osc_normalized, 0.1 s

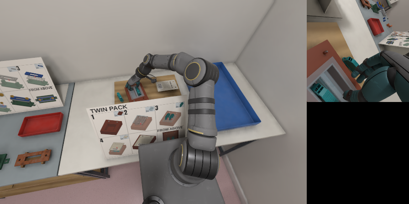R 536 177 90, 20 5 -98, -24 97 0, 25, tips 12 21 105, 18 59 106, 4 58 105. Base. Head -10 57. Camera 9 147 731, 53 -9 -84, -17 -99 0

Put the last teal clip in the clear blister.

[-0.031, 0.117, -0.014, 0.018, -0.056, 0.054, 0.37, 0.000, 0.000, 0.000, 0.000, 0.000, 0.000, 0.000, 0.000, 0.000, 0.000, 0.000, 0.000, 0.000, 0.000]
